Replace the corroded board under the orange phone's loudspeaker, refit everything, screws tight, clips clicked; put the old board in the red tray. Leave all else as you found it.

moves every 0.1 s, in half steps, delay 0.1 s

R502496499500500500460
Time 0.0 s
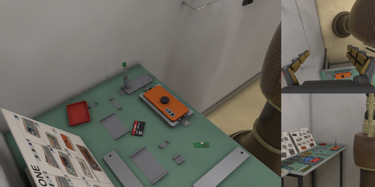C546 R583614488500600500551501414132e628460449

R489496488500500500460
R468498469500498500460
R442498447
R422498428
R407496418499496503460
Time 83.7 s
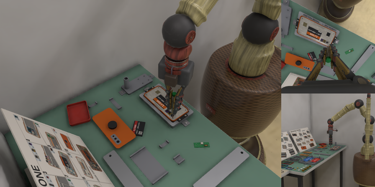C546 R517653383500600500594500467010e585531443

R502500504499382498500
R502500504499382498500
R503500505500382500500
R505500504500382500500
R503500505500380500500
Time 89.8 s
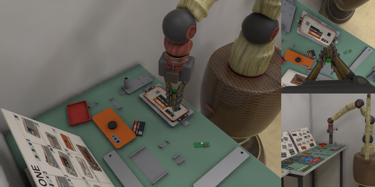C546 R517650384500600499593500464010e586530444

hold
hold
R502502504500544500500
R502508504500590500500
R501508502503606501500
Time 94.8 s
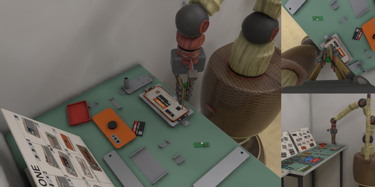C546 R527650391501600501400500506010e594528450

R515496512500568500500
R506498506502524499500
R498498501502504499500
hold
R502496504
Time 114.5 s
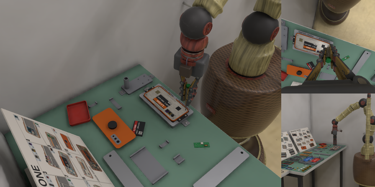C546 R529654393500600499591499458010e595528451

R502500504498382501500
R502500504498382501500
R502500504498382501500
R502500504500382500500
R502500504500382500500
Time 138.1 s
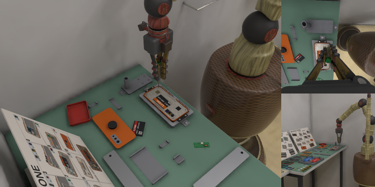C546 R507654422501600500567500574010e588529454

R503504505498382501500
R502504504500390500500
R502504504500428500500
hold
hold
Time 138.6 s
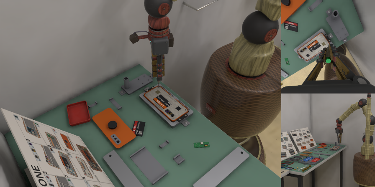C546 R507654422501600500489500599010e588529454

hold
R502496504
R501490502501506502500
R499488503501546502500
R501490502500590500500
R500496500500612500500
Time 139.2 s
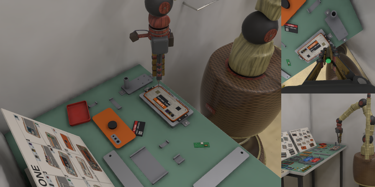C546 R507653422500600500503500600010e589528455

R498498501502616499500
R498498501502616499500
R499496503503616501500
R501496502501616502500
R501496502501618502500
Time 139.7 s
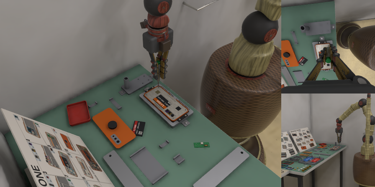C546 R507653422501600500589499546010e589528455

R501498502500618500500
R499498503500616500500
R500498504502616499500
R502496504502616499500
R502496504500616500500
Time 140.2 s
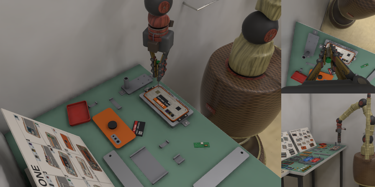C546 R506653422500600500582500443010e589528455

R502496504501616502500
R502498504500618500500
R501498502500618500500
R502498504502616499500
R504496503502616499500
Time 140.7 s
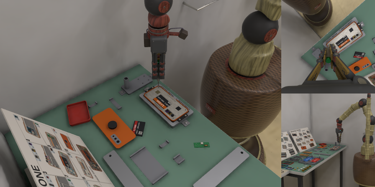C546 R507653423500600500488500401010e589528455

R503496501501616502500
R503496501501616502500
R504498503500616500500
R504498503500610500500
R503504501500570500500
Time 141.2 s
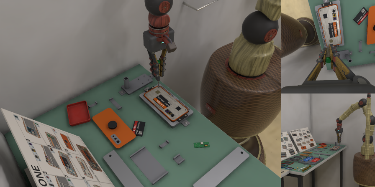C546 R507653423500600500407500463010e589528455

R503510501500518500500
R501508502500456500500
R500502504500408500500
R500502504500386500500
R500502504500382500500
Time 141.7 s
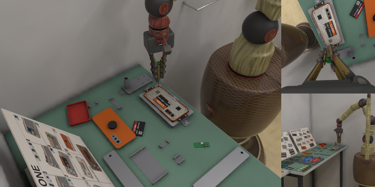C546 R507654423500600500408500461010e589529455

R499502503500382500500
R499502503500382500500
R499502503498382501500
R499502503498382501500
R501502502498382501500
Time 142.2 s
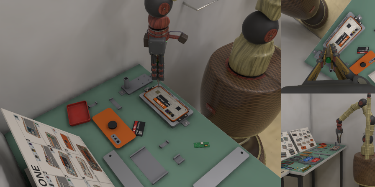C546 R507654423500600500491500400010e588529455

R501502502501380502500
R501502502500380500500
R501502502500382500500
R501502502498382501500
R501502502498382501500
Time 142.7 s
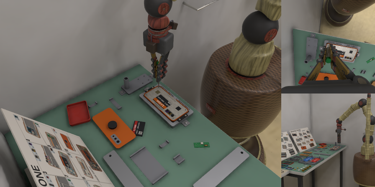C546 R507654422501600500584499446010e588529455

R503502501498382501500
R503502501498382501500
R503502501498380501500
R503502501498380501500
R504502503498382501500
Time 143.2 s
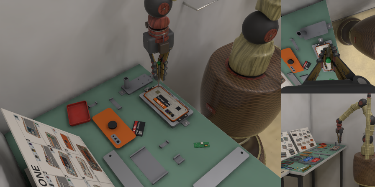C546 R507654422501600500587499549010e588529455

R504502503498382501500
R504502503498382501500
R502502504500390500500
R502502504500430500500
R502502504500472500500
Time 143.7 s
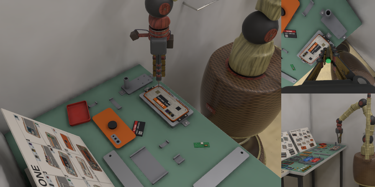C546 R507654422501600500500500600010e589529455

hold
hold
R501494502
R501488502500508500500
R501486502500548500500
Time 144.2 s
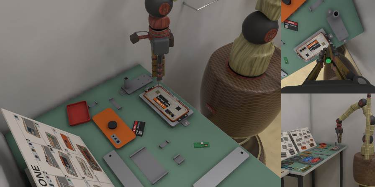C546 R507654422501600500489500599010e589529455

R501492502500590500500
R498496501500612500500
R498498501503616501500
R498498501503616501500
R501496502500616500500
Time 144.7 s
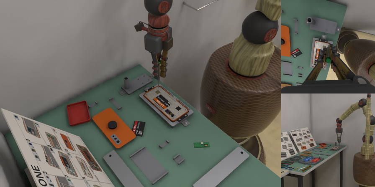C546 R507653422501600500569499572010e589528455

R501496502500616500500
R499496503502616499500
R499498503503616501500
R499498503501616502500
R502498504500616500500
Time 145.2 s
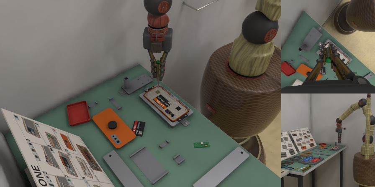C546 R506653422500600500596500473010e589528455

R502496504500618500500
R502496504502618499500
R502496504502616499500
R501498502501616502500
R501498502501616502500
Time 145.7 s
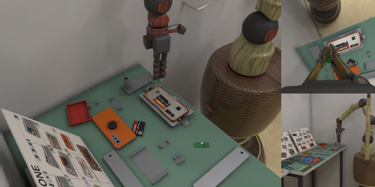C546 R507653423500600500521500402010e589528455

R504496503500616500500
R504496503500616500500
R502498504500618500500
R502498504502618499500
R503498501502616499500
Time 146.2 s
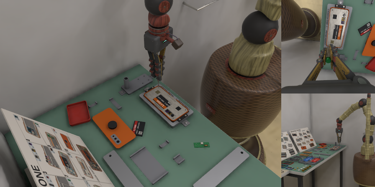C546 R507653423500600500423500436010e590528455

R503498501501608502500
R503504501501568502500
R504508503500518500500
R501508502500456500500
R501502502498408501500
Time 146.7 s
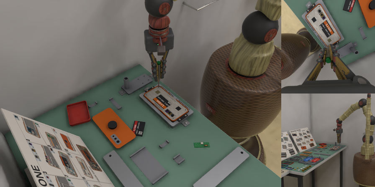C546 R507654423501600500401501487010e589529455

R501502502498386501500
R501502502497382499500
R501502502499382498500
R501502502500382500500
R501502502500382500500
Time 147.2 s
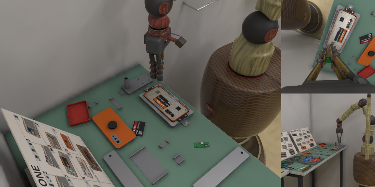C546 R507654423500600500460500408010e589529455

R501502502500382500500
R501502502499382498500
R501502502499380498500
R501502502500380500500
R504502503498382501500
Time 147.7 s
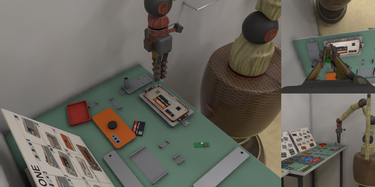C546 R507654422500600500562499422010e588529455

R504502503498382501500
R504502503500382500500
R503502501500382500500
R504502503500380500500
R502502504500380500500
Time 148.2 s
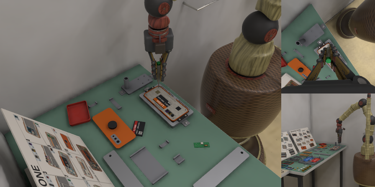C546 R507654422501600499598500518010e589529455

R502502504500382500500
R502502504498382501500
R502502504498380501500
R502502504498380501500
R502502504499390503500
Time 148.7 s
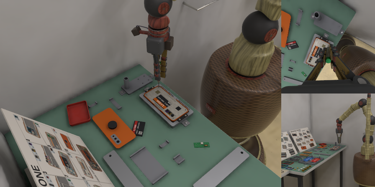C546 R507654422501600499530500595010e588529455

R502502504499430503500
R502502504500472500500
hold
hold
R501494502
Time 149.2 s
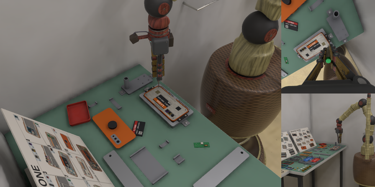C546 R507654422501600500488500599010e588529455

R501488502501508502500
R501486502501548502500
R501492502500590500500
R500496500500612500500
R498498501502616499500
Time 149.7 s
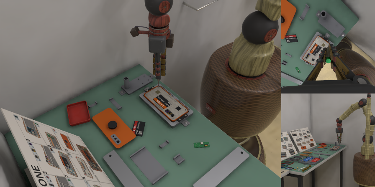C546 R507652422501600500533500595010e589528455

R498498501502616499500
R501498502501616502500
R501496502501616502500
R502496504500616500500
R499496503502618499500
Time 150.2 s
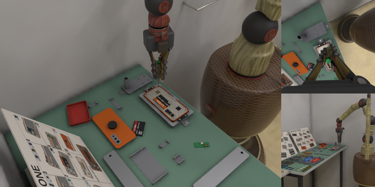C546 R507652422500600500599500516010e589528455

R499498503502618499500
R499498503503616501500
R502498504501616502500
R502496504500616500500
R502496504500616500500
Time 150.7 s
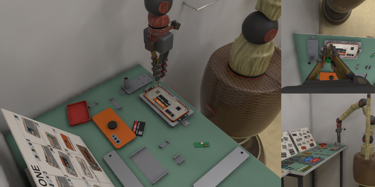C546 R507653422500600500560500420010e589528455

R502496504500616500500
R502498504500616500500
R502496504502618499500
R503496501502618499500
R503498501501616502500
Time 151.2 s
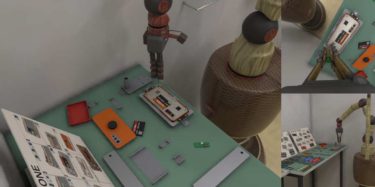C546 R507652423501600500457500410010e589528455

R504498503501616502500
R504496503500616500500
R503498501500608500500
R501506502502570499500
R501510502500518500500
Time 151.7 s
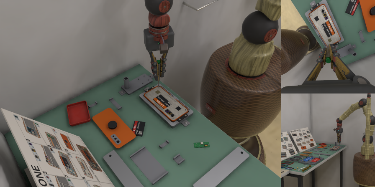C546 R507653423500600500401500489010e590528455

R501506502500456500500
R504502503498408501500
R502502504500386500500
R502502504500382500500
R501502502499382498500
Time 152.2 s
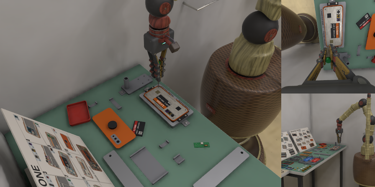C546 R507654423500600500425500433010e589528455

R501502502499382498500
R501502502500382500500
R502502504500382500500
R502502504500380500500
R501502502500380500500
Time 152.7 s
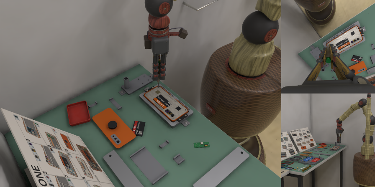C546 R507654422500600500523500403010e589529455

R501502502500382500500
R501502502500382500500
R502502504500382500500
R502502504500380500500
R504502503498380501500
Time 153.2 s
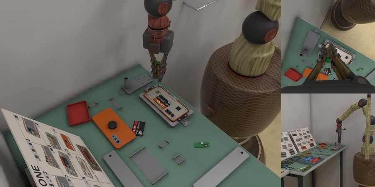C546 R507654422501600499597499475010e588529455

R504502503498382501500
R504502503500382500500
R504502503501382502500
R502502504498380501500
R502502504498380501500
